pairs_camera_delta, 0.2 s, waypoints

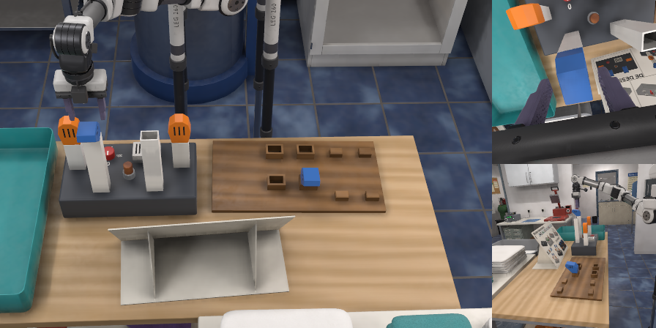R -371 -117 1634, -3 65 76, 100 -3 6, 60. Base. Camera 1541, 3 -65 -76

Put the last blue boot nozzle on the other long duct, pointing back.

position x=+8 y=-8 z=-8 rotation rx=+0.4 ry=+0.2 rz=-0.1 grip=+6 | base forward=+0 left=+0 turn_left=+0.0
